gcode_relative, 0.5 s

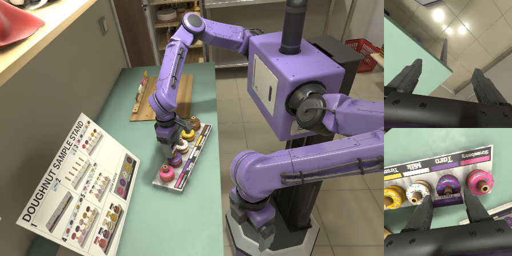R 487 50 108, 0 0 -100, 52 86 0, 58. L 334 440 171, 0 0 -100, -34 94 0, 94. Base. Camera 472 741 780, -7 -76 -65, -98 18 -10

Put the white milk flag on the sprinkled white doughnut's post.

T1 G91 G1 X14.6 Y-71.9 Z33.4 A0.0 B-0.1 C2.4 S64.2
